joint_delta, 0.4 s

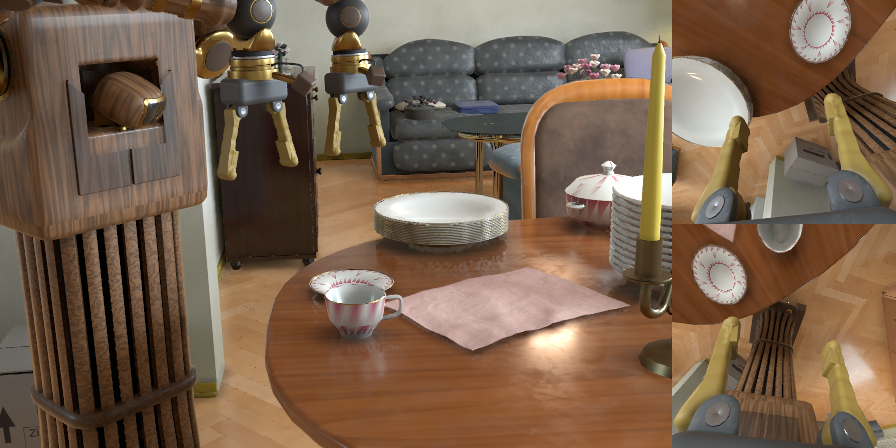R joints 114 8 73 92 113 76 -102, 430 27 234, 0 0 -100, 0 -100 0, 100. L joints 155 -11 -22 131 42 -32 -55, 354 309 216, 6 -1 -100, -5 -100 1, 94. Torso joints 398. Camera 1317 -727 450, -68 69 -26, 72 69 -4

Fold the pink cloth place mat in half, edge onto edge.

R500500500500500500500500 L361546549309539542490500
